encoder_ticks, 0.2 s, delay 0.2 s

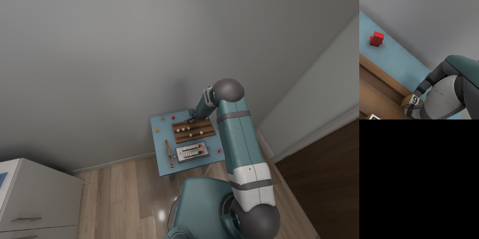R joints -24 61 99 -13 0, 581 249 43, -5 -3 -100, 91 41 -5, 6, tips 15 30 125, 16 59 126, 6 44 74. Torso joints 760. Base. Head 14 56. Camera 9 191 899, 54 14 -83, 25 -97 0
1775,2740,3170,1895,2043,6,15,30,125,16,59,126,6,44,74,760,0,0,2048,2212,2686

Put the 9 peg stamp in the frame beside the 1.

1775,2657,3242,1906,2039,0,17,48,119,18,40,119,6,44,69,760,0,0,2048,2212,2686
